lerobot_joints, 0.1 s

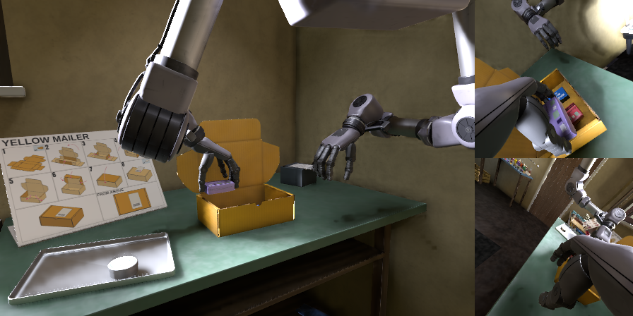R joints -11 13 104 -123 101 83, 261 -122 907, -4 13 -99, -26 96 13, 62, tips 15 8 124, 24 85 125, 5 85 125, -14 85 121, -36 86 110. L joints -8 24 99 -120 82 101, 335 199 893, 0 0 -100, -17 99 0, 80, tips 15 1 125, 25 -94 126, 5 -94 125, -15 -93 122, -37 -88 109. Torso joints 571. Base. Camera -480 366 1109, 95 -26 -17, -27 -96 -3
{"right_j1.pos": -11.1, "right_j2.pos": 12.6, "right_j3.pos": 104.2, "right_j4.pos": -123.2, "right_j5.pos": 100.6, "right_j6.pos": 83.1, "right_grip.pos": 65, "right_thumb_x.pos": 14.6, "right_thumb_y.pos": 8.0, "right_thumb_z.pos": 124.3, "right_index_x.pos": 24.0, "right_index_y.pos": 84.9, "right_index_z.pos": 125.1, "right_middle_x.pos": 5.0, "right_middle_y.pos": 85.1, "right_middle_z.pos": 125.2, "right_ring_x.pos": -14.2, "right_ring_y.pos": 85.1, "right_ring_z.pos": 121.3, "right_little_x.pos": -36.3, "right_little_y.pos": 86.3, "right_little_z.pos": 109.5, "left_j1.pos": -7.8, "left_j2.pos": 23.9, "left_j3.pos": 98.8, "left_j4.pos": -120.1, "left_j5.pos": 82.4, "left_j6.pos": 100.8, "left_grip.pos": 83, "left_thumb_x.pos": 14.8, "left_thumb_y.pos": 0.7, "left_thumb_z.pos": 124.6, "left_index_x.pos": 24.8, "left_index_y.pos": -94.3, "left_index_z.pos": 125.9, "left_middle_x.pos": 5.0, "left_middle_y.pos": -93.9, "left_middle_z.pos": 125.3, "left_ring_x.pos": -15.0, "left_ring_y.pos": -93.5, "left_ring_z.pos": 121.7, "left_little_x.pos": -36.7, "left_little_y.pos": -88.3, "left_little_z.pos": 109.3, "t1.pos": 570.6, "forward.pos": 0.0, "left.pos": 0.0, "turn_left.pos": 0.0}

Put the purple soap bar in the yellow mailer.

{"right_j1.pos": -11.2, "right_j2.pos": 12.4, "right_j3.pos": 104.2, "right_j4.pos": -123.3, "right_j5.pos": 100.5, "right_j6.pos": 83.0, "right_grip.pos": 65, "right_thumb_x.pos": 14.6, "right_thumb_y.pos": 7.8, "right_thumb_z.pos": 124.3, "right_index_x.pos": 24.3, "right_index_y.pos": 85.1, "right_index_z.pos": 125.1, "right_middle_x.pos": 5.0, "right_middle_y.pos": 85.3, "right_middle_z.pos": 125.3, "right_ring_x.pos": -14.5, "right_ring_y.pos": 84.7, "right_ring_z.pos": 121.3, "right_little_x.pos": -36.6, "right_little_y.pos": 86.2, "right_little_z.pos": 109.5, "left_j1.pos": -6.3, "left_j2.pos": 16.3, "left_j3.pos": 96.7, "left_j4.pos": -127.7, "left_j5.pos": 82.7, "left_j6.pos": 100.4, "left_grip.pos": 68, "left_thumb_x.pos": 14.9, "left_thumb_y.pos": -10.7, "left_thumb_z.pos": 125.2, "left_index_x.pos": 25.0, "left_index_y.pos": -89.8, "left_index_z.pos": 126.5, "left_middle_x.pos": 5.0, "left_middle_y.pos": -90.6, "left_middle_z.pos": 125.3, "left_ring_x.pos": -14.9, "left_ring_y.pos": -91.2, "left_ring_z.pos": 121.8, "left_little_x.pos": -37.1, "left_little_y.pos": -88.9, "left_little_z.pos": 108.8, "t1.pos": 570.7, "forward.pos": 0.2, "left.pos": 0.1, "turn_left.pos": 0.0}
